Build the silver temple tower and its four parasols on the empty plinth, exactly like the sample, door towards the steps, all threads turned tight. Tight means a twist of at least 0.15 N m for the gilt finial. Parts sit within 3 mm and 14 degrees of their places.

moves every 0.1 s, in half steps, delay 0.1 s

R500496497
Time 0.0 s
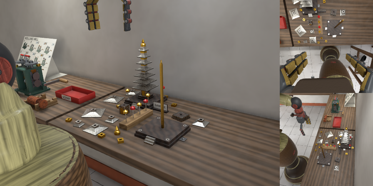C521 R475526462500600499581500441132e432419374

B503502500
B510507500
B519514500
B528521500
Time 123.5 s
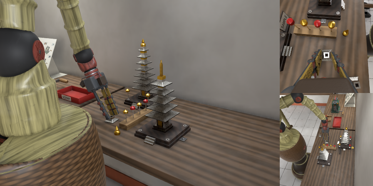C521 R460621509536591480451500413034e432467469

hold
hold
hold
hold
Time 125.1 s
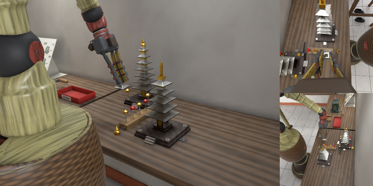C521 R478574499534592480447501415019e437437436

R550398471
R550398471498504499500
R553402466498506499500
R560408461
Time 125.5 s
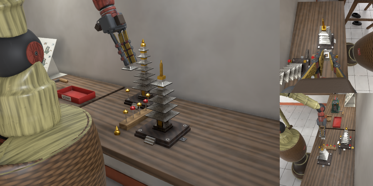C521 R487556494534592478445501417019e437432427

R572424456498504499500
R583440452498504499500
R586462449498504499500
R581478452
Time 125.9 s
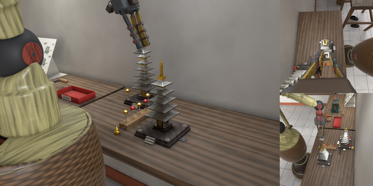C521 R501540486533592477442500419019e437428418

R562490463
R542494475
R520496485
hold
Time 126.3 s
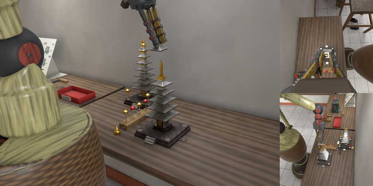C521 R515538478533592476441500419019e439428416

hold
hold
R501514498500502500500
R503532497
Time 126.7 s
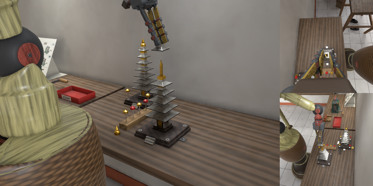C521 R515538478533591476441500419019e439428416

R503546497500502500500
R501546498
R500538497
R500528497
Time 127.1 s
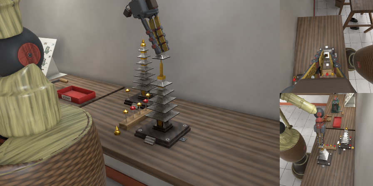C521 R515547478533591475440500420019e442430420

R498524496
R500526497
R500536497
R500546497
